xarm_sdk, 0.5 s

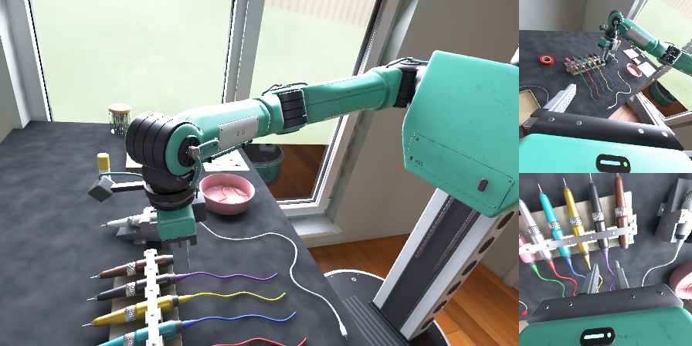R 752 -56 853, -14 1 -99, -15 -99 1, 26. L 552 306 1050, 40 -80 -44, -81 -54 24, 110. Camera 859 285 1224, -49 -73 -48, -87 47 17
right.set_servo_cartesian([752.4, -56.3, 853.1, 179.2, 8.0, -8.5])
right.set_gripper_position(202)
left.set_servo_cartesian([552.4, 306.3, 1049.5, 151.5, -59.6, -31.4])
left.set_gripper_position(850)

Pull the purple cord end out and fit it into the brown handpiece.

right.set_servo_cartesian([753.0, -56.9, 832.5, 179.5, 7.8, -8.4])
left.set_servo_cartesian([552.1, 305.8, 1049.9, 151.7, -59.7, -31.6])
